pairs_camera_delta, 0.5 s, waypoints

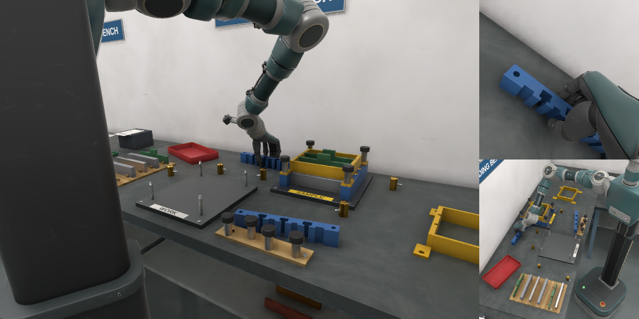R 88 9 1050, 6 94 34, 59 -31 74, 19, tips 15 29 124, 21 63 126, 4 63 125, -13 62 122, -28 61 110. Base. Camera 347, -3 -95 -30

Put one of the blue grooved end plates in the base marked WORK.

position x=-56 y=+12 z=-30 rotation rx=-0.3 ry=-2.1 rz=-0.1 grip=-14 thumb thumb_x=+2 thumb_y=+18 thumb_z=-6 index index_x=-1 index_y=-16 index_z=-6 middle middle_x=+1 middle_y=-6 middle_z=-3 ring ring_x=+1 ring_y=-5 ring_z=-2 little little_x=+1 little_y=-2 little_z=-1
